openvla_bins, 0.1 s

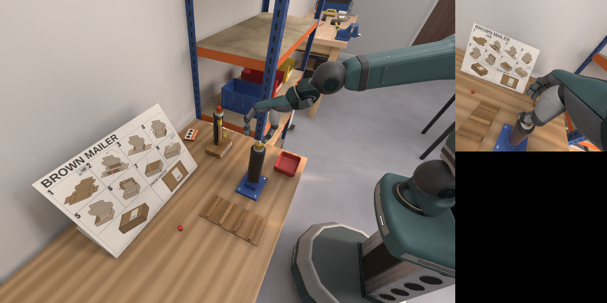R 87 -50 615, -28 85 45, -80 -47 39, 41, tips 15 19 124, 24 75 126, 6 75 125. Base. Camera 1440, 3 -72 -70

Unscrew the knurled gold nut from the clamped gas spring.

131 132 136 125 130 131 108 128 128 128 128 128 128 128 128 128 128 128 128
